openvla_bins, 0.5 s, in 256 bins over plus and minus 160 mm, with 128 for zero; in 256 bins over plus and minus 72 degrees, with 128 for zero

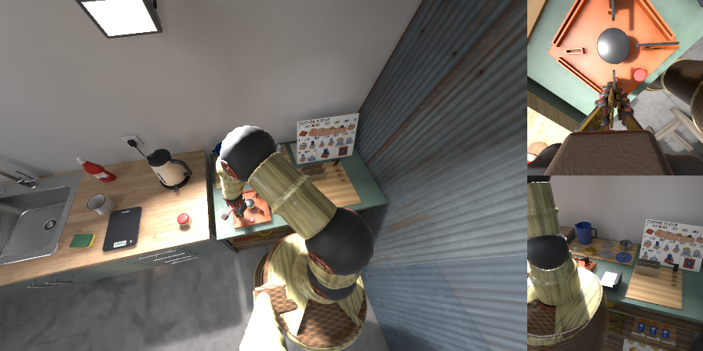R -129 215 972, 0 51 86, 84 47 -28, 3. Base. Camera 1899, 0 -50 -87

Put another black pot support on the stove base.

128 131 134 128 128 128 0 128 128 128
